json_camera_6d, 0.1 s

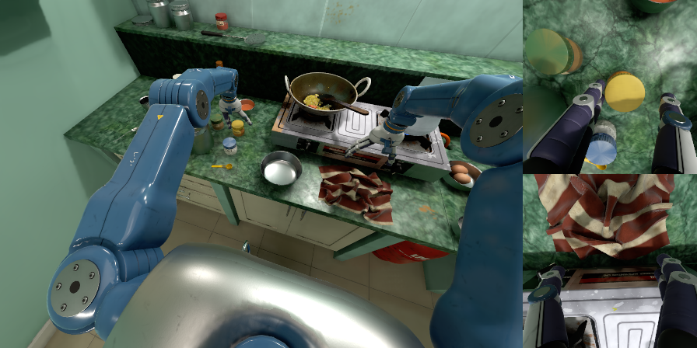R 400 -61 660, 0 55 84, -95 -26 18, 126, tips 0 -75 146, 12 74 147, -12 74 147. L -136 -243 844, -5 41 91, 100 -1 6, 80, tips 0 82 143, 12 -15 157, -12 -15 157. Camera 1465, -1 -54 -84
{"right": {"position": [0.400, -0.061, 0.660], "rotation": [-0.315, 0.796, -0.516, -0.949, -0.262, 0.176], "gripper": 0.126, "thumb": [0.000, -0.075, 0.146], "index": [0.012, 0.074, 0.147], "middle": [-0.012, 0.074, 0.147]}, "left": {"position": [-0.136, -0.243, 0.844], "rotation": [-0.031, -0.912, 0.410, 0.998, -0.007, 0.059], "gripper": 0.080, "thumb": [0.000, 0.082, 0.143], "index": [0.012, -0.015, 0.157], "middle": [-0.012, -0.015, 0.157]}}

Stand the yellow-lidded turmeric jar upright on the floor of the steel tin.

{"right": {"position": [0.400, -0.061, 0.660], "rotation": [-0.315, 0.797, -0.515, -0.949, -0.262, 0.176], "gripper": 0.126, "thumb": [0.000, -0.075, 0.146], "index": [0.012, 0.074, 0.147], "middle": [-0.012, 0.074, 0.147]}, "left": {"position": [-0.136, -0.244, 0.844], "rotation": [-0.031, -0.912, 0.410, 0.998, -0.007, 0.059], "gripper": 0.071, "thumb": [0.000, 0.071, 0.148], "index": [0.012, -0.015, 0.157], "middle": [-0.012, -0.015, 0.157]}}
